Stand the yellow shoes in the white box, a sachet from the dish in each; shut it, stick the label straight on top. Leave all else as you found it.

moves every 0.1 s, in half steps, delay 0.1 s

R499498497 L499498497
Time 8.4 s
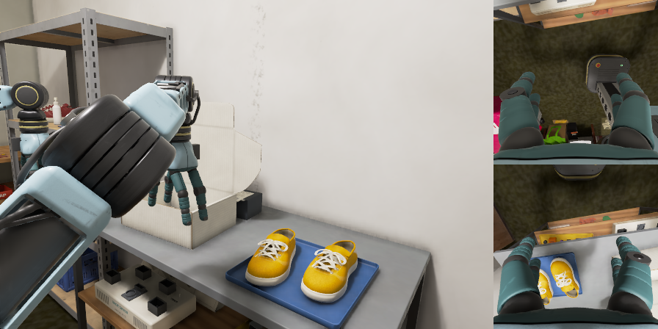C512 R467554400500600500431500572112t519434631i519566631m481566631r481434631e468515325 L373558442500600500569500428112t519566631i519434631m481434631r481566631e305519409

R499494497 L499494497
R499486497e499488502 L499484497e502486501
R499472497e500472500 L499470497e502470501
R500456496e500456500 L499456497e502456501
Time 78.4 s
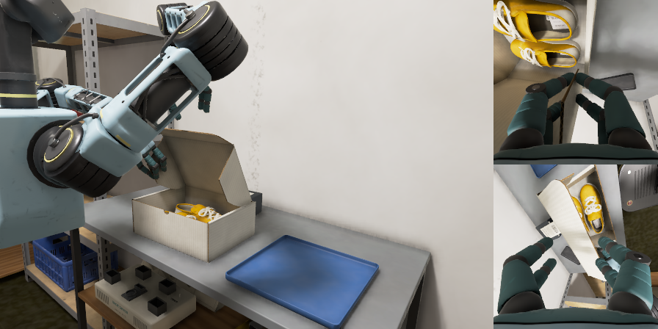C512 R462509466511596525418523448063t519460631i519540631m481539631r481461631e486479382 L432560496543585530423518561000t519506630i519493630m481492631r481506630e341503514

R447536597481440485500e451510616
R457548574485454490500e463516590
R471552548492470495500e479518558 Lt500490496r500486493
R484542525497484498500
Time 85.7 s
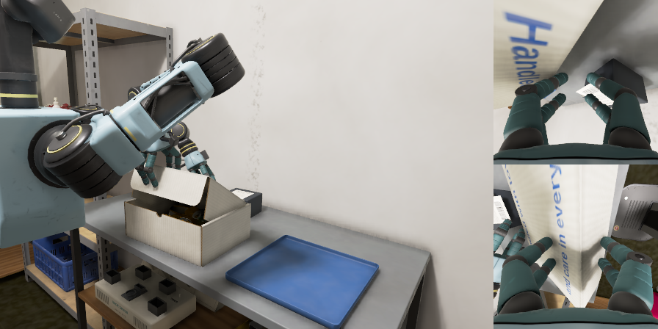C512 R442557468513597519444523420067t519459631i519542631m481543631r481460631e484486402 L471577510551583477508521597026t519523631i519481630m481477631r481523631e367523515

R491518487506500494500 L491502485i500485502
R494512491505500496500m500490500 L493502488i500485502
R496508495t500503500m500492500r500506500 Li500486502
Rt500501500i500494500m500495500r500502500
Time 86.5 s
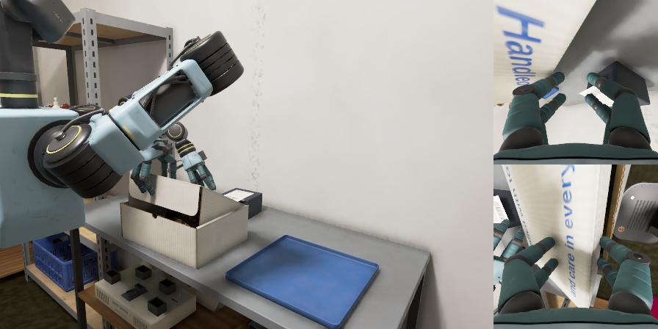C512 R440561466516596523445528422062t519463631i519541631m481542631r481463631e484485402 L470577508551583477509521597031t519523631i519476631m481477631r481523631e366523515

Ri500499500m500499500
R502502501t500499500i500499500m500499500 Li500489501
R502504501 Li500490501
R502510501503500499500m500499500
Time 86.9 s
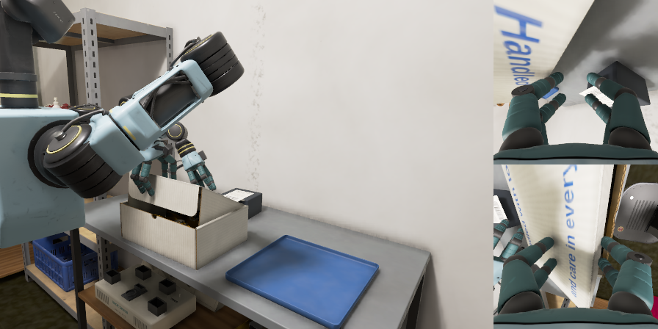C512 R440561466516596523445528421066t519461631i519543631m481544631r481461632e484485402 L470577508551583477509521597032t519523631i519475631m481477631r481523631e366523515

R502516501505500496500 Li500491501
R500522500509500494500t500501500i500496500m500497500r500501499
R498526496514500490500t500502500i500493500m500494500r500504499e486490507
R494528491516500489500t500503500i500492500m500492500r500505499e481486507 Li500492501
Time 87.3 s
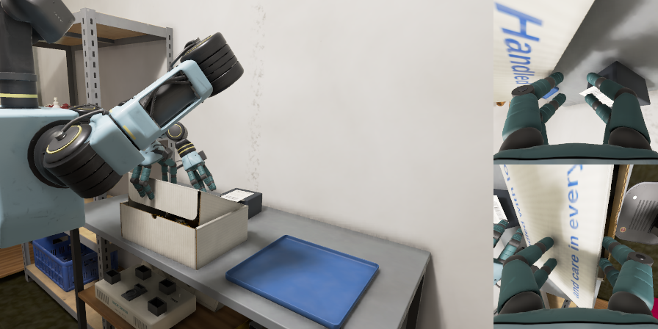C512 R440564466518595525445531422067t519461631i519544631m481545631r481462631e484486403 L470577508551583477508521597032t519523631i519475631m481477631r481523631e366523515

R491526487515500491500t500502500i500493500m500493500r500503500
R491522485507500497500t500501500i500495500m500496500r500501500 Li500493501
R491518485492500505500t500500501i500497500m500498500
R490514486480500513500t500501500i500499500m500499500r500501500
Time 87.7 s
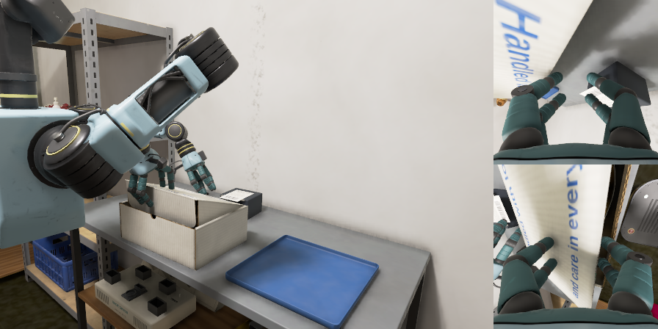C512 R439568463521593531447537424066t519460631i519542631m481543631r481460631e481484404 L470577508550583477509522597034t519523631i519473632m481477631r481523631e366523515

R491512487471500519500t500502500i500499500m500499500r500502500 Li500496500
R491512487469500523500t500500499i500501500m500502500r500501500 Li500497500
R493516488470500521500t500498500i500503500m500503500r500498500 Li500498500
R494520491476500518500 Li500501500
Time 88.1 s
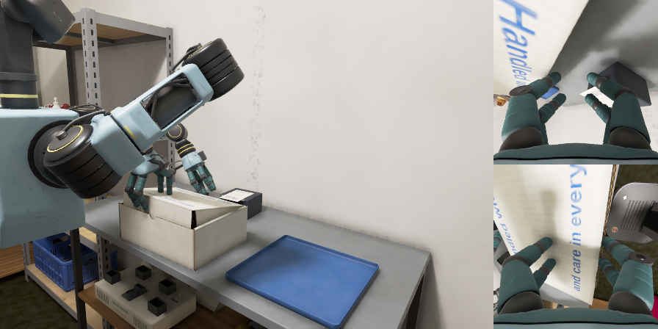C512 R438570461512598517444520420069t519459631i519544631m481545631r481459631e484488405 L470577508550583477509522597036t519523631i519471632m481477631r481523631e366523515

R495522492485500512500i500501500m500499500 Li500504500
R497524493i500499500m500498500e501512510 Li500505499
R497524493m500498500 Li500505499
R496520495
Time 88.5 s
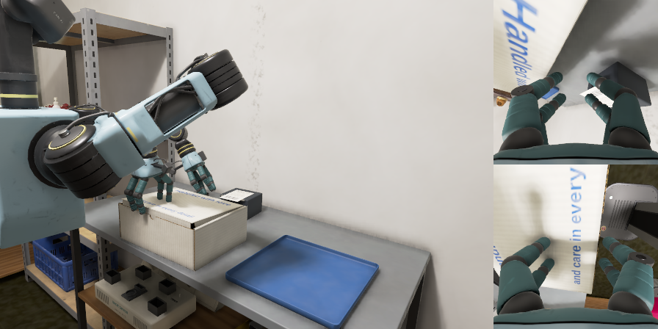C512 R437574460505600508443510419073t519456631i519545631m481545631r481457631e486492407 L470577508550583477508522597032t519523631i519475631m481477631r481523631e366523515

R498514496501500498500i500499500
R499510497 Li500501500
Rt500502500
hold
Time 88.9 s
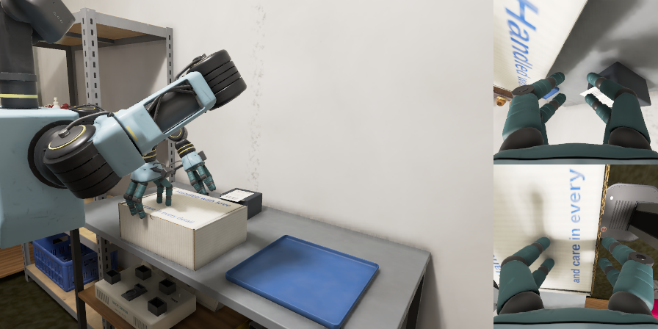C512 R437576460506599509443511419073t519456631i519545631m481545631r481457631e485492408 L470577508550583477508522597030t519523631i519477631m481477631r481523631e366523515

Rr500501500
Rt500502500
hold
L499496497t500499500m500501500r500499500
R501490498t500502500 L501490498503500499500t500496499i500506499m500506499r500494499
R505480496 L504480500506502499500t500499500i500500501m500501500r500499500
R519464493499500502500t500499500r500499500 L509470504514504500500i500500501
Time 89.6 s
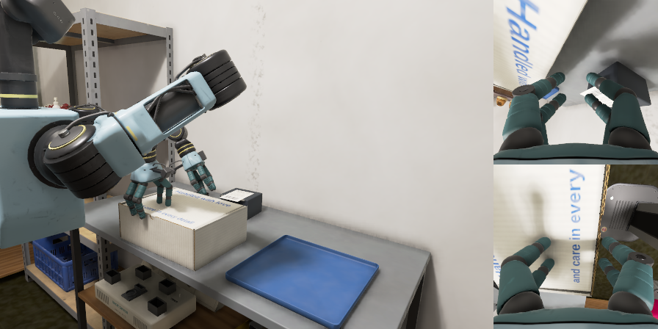C512 R437576460506599509443511419071t519458631i519545631m481545631r481458631e486492407 L470576508550583478509521597026t519521631i519479631m481479631r481521631e366522515

R538454486t500506500i500493500m500493500r500507500 L514462504525506502500i500498500
R562452478496500502500t500512500i500487500m500487500r500513500 L523462501538508503500
R583456470496500502500t500512500m500487500e541506422 L532468499550510504500
R604468465495500504500t500512500i500488500m500488500r500512500e544514409 L537480495558512506500e554446468
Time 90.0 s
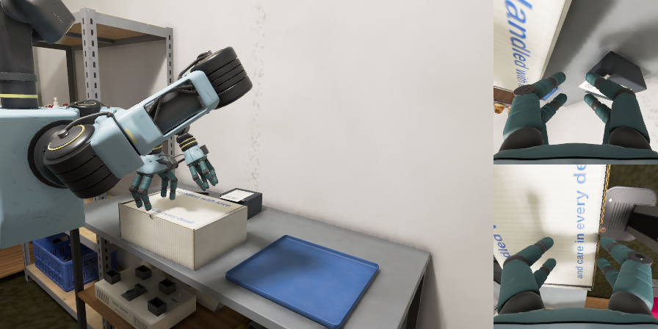C512 R442569458505600508443510419060t519463631i519540631m481540631r481463631e489491401 L472571509549586486512509599028t519522631i519478631m481478631r481521631e368518514

R615480462495500504500t500512500i500488500m500488500r500512500e543524407 L539494494563514510500
R621488459493500503500t500512500i500488500m500488500r500512500e540532409 L539506492566514512500
R623492458493500503500t500505500i500488500m500488500r500510500e532534414 L538516489567516515500
R623492458494500501500t500504500i500495500m500495500r500505500e524534418 L535524489565514518500
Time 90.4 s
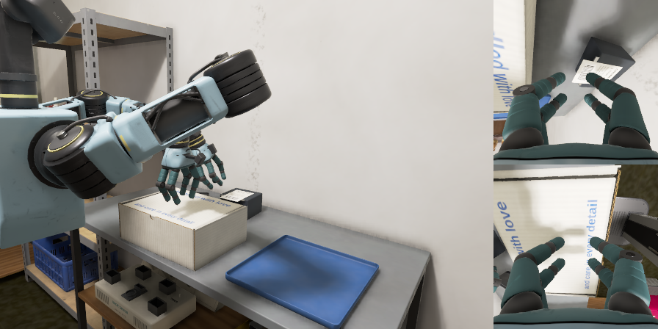C512 R461565452502600505443506418031t519479631i519526631m481525631r481477631e497495384 L479570509545588514520475595028t519522631i519478631m481478631r481522631e378510508

R620492461494500501500i500495500m500495500r500503500e518534428 L530528491562514521500
R609494463494500501500t500503499i500497499m500497499r500503499e512530441 L523530491557512522500
R593494470494500501500t500507498i500490497m500490497r500510497 L517530492549510520500
R570496476t500502499i500497499m500497499r500503499 L509526494535506516500
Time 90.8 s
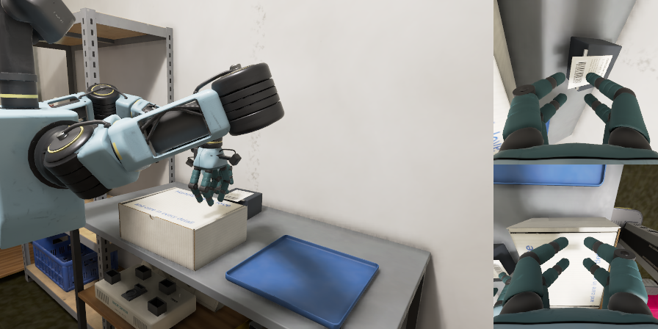C512 R481564446500600502443502418020t519482631i519519631m481518631r481482631e501501371 L484574508537583542532446578028t519522631i519478631m481478631r481522631e391507498

R546496484t500504499i500493498m500493498r500507498 L504520498524504511500
R524498492t500497502i500503502m500503502r500495502
R509498497498500499500
R501500498498500499500t500497501r500495502
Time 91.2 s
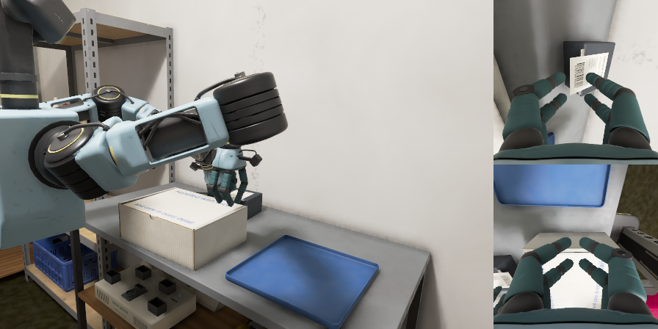C512 R491563442499600501443500418011t519486630i519513629m481513629r481488629e501504366 L486578508533577555539436566028t519522631i519478631m481478631r481522631e397509492

hold
hold
R497498501m500501500
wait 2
L494500501
hold
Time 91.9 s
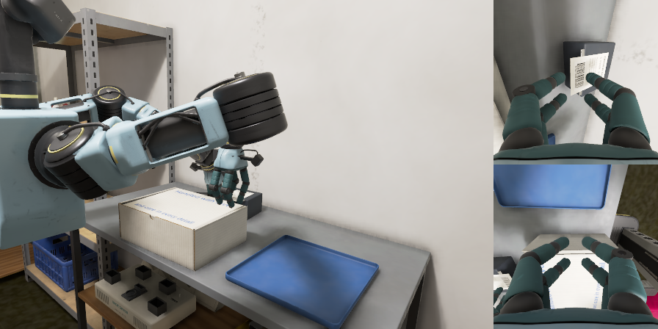C512 R492563442500600500443500418017t519483631i519517631m481517631r481483631e501504366 L486578508532577555539436566028t519522631i519478631m481478631r481522631e398509492

hold
hold
hold
L498504503t500499500i500501500m500501500r500499500
L498508506500502500500
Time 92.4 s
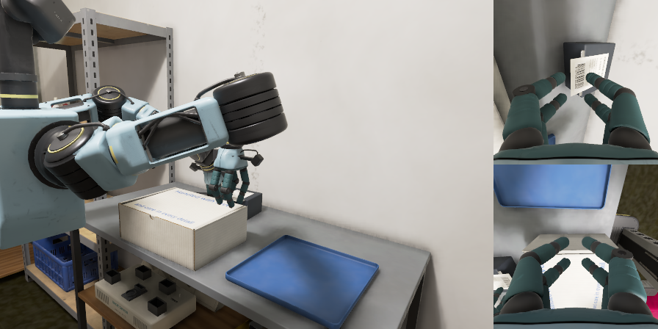C512 R492563442500600500443500418017t519483631i519517631m481517631r481483631e501504366 L486578508532577555539436566028t519522631i519478631m481478631r481522631e397509492

L501516513
L504522517
L505524518501502498500
L506522516t500495500i500504500m500505500r500496500
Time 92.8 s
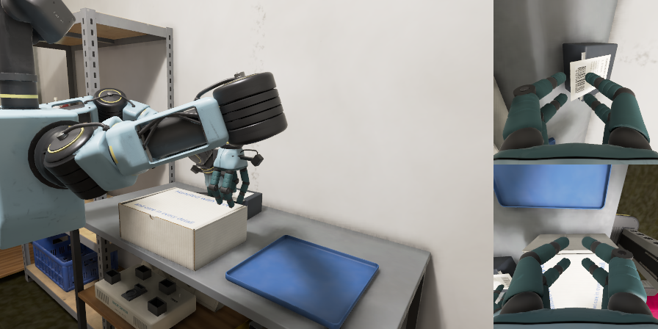C512 R492563442500600500443500418017t519483631i519517631m481517631r481483631e501504366 L487581510533577555540436566026t519521631i519478631m481479631r481521631e398511493

L504516512
L502510508t500495500i500504500r500496500
L500506504t500495500i500504500m500505500r500496500
Lt500495500i500504500m500505500r500496500
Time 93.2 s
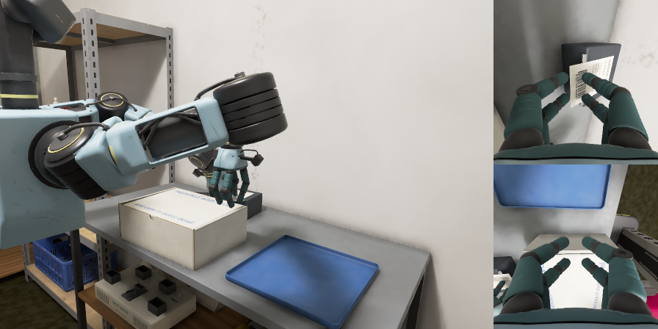C512 R492563442500600500443500418017t519483631i519517631m481517631r481483631e501504366 L488585512534577555540436565016t519515631i519483631m481484631r481516631e398514493

Lt500495500i500504500r500496500
Lt500495500i500504500m500505500r500496500
Lt500495500i500504500m500505500r500496500
Lt500495500i500504500r500496500
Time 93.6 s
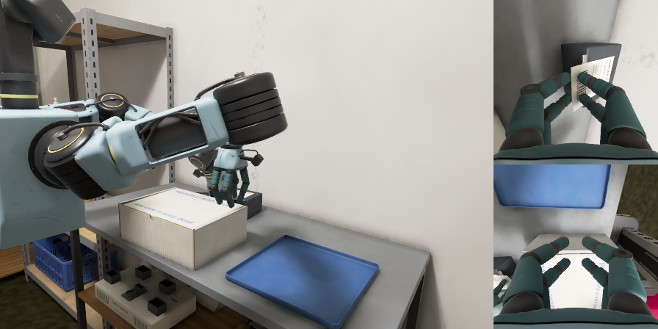C512 R492563442500600500443500418017t519483631i519517631m481517631r481483631e501504366 L488585512534577555540436565007t519510631i519487631m481488631r481512631e399514493

Lt500500499i500504501m500499500r500496501
Lt500501499i500499500m500499499r500496500
L497498501t500497499i500501500m500503499r500499500
L497494501t500493498i500507497m500510497r500495497
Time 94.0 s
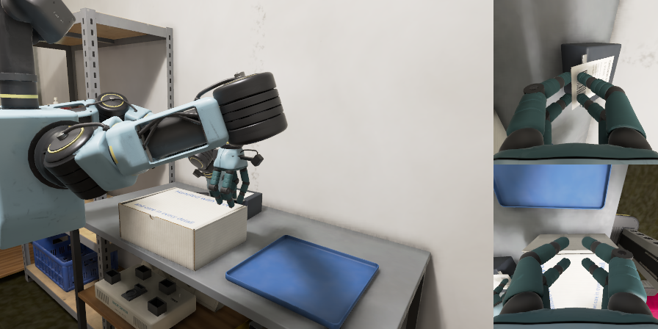C512 R492563442500600500443500418017t519483631i519517631m481517631r481483631e501504366 L488585512534576555540436565005t519509631i519488632m481488631r481509632e399514493

L499488502t500489496i500514494m500515494r500488494
L500482504t500489495i500517492m500518492r500484492
L502480508t500489495i500514493r500487493
L502476508i500512494m500514493r500488494
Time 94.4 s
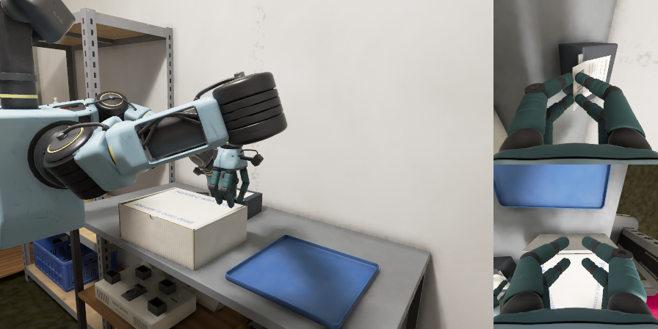C512 R492563442500600500443500418017t519483631i519517631m481517631r481483631e501504366 L488582513534576555540435565000t519506630i519493630m481493630r481506630e398513493

L503470509i500511495m500513494
L504462512
L504452512
L505444510
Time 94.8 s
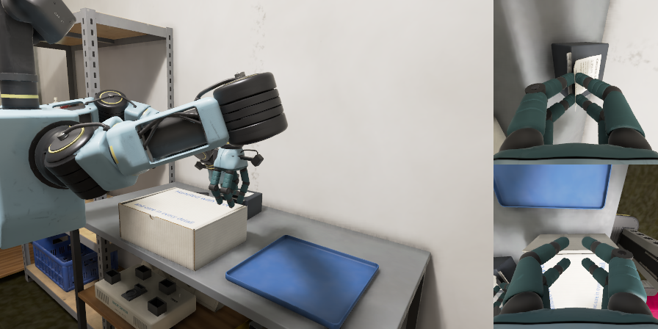C512 R492563442500600500443500418017t519483631i519517631m481517631r481483631e501504366 L489577515534577555540436565000t519505630i519493629m481494630r481506629e398512493

L501432506e494470494
L495418497
L485404483501502498500
L472400465504502498500
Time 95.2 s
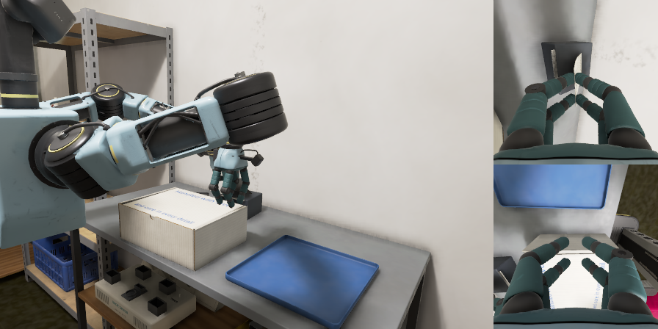C512 R492563442500600500443500418017t519483631i519517631m481517631r481483631e501503366 L490565515534576555540436565000t519505630i519493629m481494630r481506629e397507492

L456412446505502496500
L444430428508502495500e459434497
L433456412508504495500e458438495
L424476401507504497500e462444492
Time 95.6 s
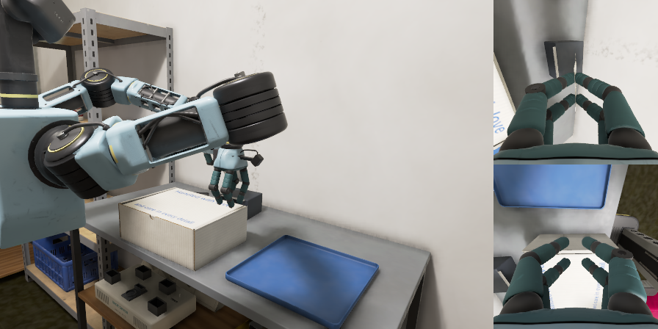C512 R492563442500600500443500418017t519483631i519517631m481517631r481483631e501503366 L483551506537574557539432562000t519505630i519493629m481494630r481506629e390496493

L418492395507504497500e469454489
L416502394507502497500e476460485
L416508394507502497500e485466479
L420512396507502497500e495470475
